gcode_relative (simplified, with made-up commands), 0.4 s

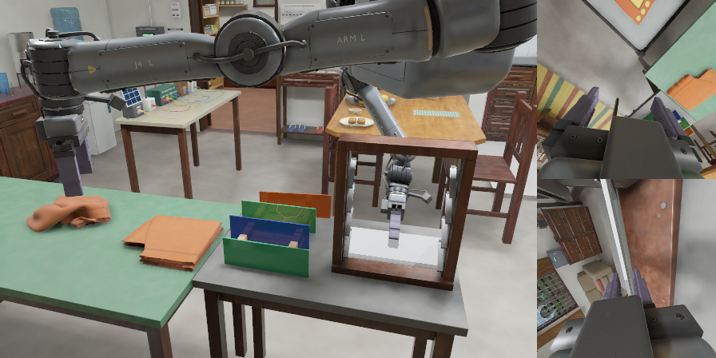R -110 -193 863, 38 67 -64, -32 -56 -77, 24. L 667 16 1233, 0 0 -100, 0 -100 0, 94. Base. Camera 476 778 1527, -19 -90 -40, -98 22 -2

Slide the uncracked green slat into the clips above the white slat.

T1 G91 G1 X-5.1 Y-21.1 Z16.5 A0.0 B0.0 C0.0 S32.3
